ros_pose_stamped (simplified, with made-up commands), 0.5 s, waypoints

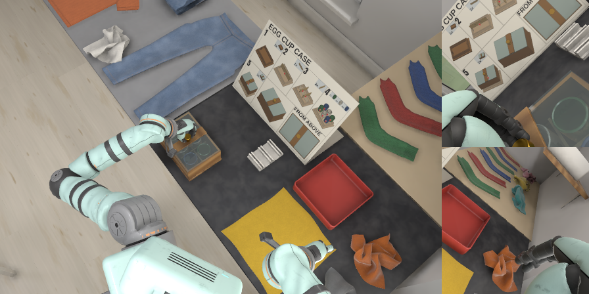R 405 9 278, 0 0 -100, 100 0 0, 81, tips 13 -10 103, 18 89 104, 3 90 105. L 279 519 110, 5 1 -100, -94 -33 -5, 15, tips 12 -22 104, 18 -49 106, 5 -51 105. Base. Camera 150 -54 1228, 17 40 -90, 92 -40 0
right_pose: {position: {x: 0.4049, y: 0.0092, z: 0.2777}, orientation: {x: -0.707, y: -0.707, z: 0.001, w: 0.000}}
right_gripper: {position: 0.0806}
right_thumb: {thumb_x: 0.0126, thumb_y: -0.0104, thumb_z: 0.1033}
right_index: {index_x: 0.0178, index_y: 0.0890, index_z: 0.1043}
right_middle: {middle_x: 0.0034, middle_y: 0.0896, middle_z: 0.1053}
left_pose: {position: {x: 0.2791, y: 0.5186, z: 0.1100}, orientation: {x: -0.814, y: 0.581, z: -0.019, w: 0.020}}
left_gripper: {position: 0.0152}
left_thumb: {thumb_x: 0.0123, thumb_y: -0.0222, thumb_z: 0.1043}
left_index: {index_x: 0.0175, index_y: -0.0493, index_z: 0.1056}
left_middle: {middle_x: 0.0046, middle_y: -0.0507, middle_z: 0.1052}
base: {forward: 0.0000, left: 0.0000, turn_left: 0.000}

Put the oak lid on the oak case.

right_pose: {position: {x: 0.4047, y: 0.0090, z: 0.2779}, orientation: {x: -0.707, y: -0.707, z: 0.001, w: 0.000}}
left_pose: {position: {x: 0.2791, y: 0.5181, z: 0.1092}, orientation: {x: -0.813, y: 0.581, z: -0.019, w: 0.020}}
left_gripper: {position: 0.0232}
left_thumb: {thumb_x: 0.0121, thumb_y: -0.0171, thumb_z: 0.1040}
left_index: {index_x: 0.0176, index_y: -0.0535, index_z: 0.1055}
left_middle: {middle_x: 0.0049, middle_y: -0.0553, middle_z: 0.1053}
base: {forward: 0.0007, left: -0.0005, turn_left: 0.000}
